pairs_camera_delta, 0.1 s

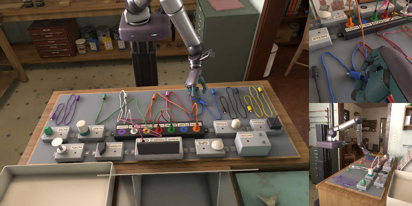R 234 -34 1129, 48 82 32, -67 57 -47, 12, tips 17 28 106, 18 66 108, 6 43 75, -10 40 66, -22 39 60. Base. Camera 1708, -6 -73 -68

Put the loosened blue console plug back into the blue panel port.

position x=+0 y=+6 z=+5 rotation rx=+0.1 ry=-0.4 rz=-0.4 grip=-1 thumb thumb_x=+0 thumb_y=+0 thumb_z=+0 index index_x=+0 index_y=+0 index_z=+0 middle middle_x=+0 middle_y=+0 middle_z=+0 ring ring_x=+0 ring_y=+0 ring_z=+0 little little_x=+1 little_y=+0 little_z=-1 | base forward=+0 left=+0 turn_left=+0.0
